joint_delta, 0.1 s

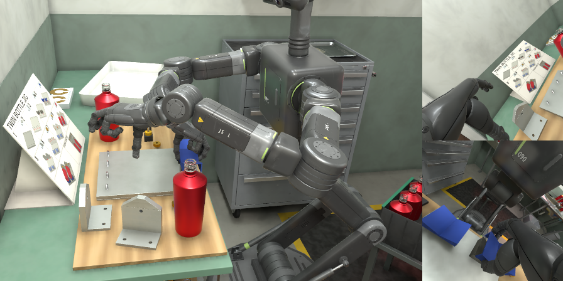R joints 86 4 -85 81 115 -101 -102, 356 45 96, 4 0 -100, -100 -3 -4, 52, tips 15 12 125, 24 79 126, 6 79 126, -10 43 56, -22 42 51. L joints 92 68 -70 100 90 -45 3, 573 281 287, 36 -22 -91, -78 46 -42, 96, tips 16 12 123, 24 -105 124, 6 -106 125, -10 -40 66, -21 -39 60. Torso joints 252. Base. Camera 545 1196 762, -19 -87 -46, -98 19 5

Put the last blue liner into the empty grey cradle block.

R507504493534475514515485t501521497i499490499m500489498r500500500l500500500 Lt500500500i500500501r500500500l500500500 B500500500
